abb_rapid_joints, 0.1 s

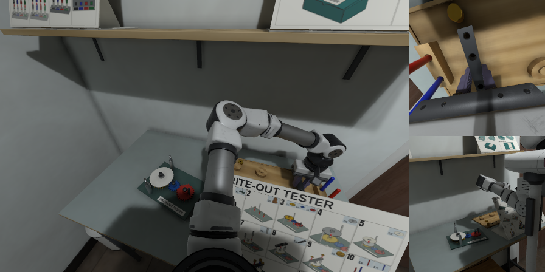R joints -8 110 107 98 71 72 103, 656 -326 940, 0 0 -100, 12 99 0, 23. Torso joints 671. Base. Camera 255 15 1474, 77 14 -63, 17 -98 0
MoveAbsJ [-8.0,110.3,106.9,97.5,71.3,71.5,103.4], vmax, fine, tool0;
g_MoveTo 23.2;
Set_torso [670.7];
Set_base [0.0,0.0,0.0];

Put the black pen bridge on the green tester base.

MoveAbsJ [-15.2,110.0,101.7,103.0,72.6,74.8,95.0], vmax, fine, tool0;
g_MoveTo 0.2;
Set_base [-0.2,0.0,0.0];
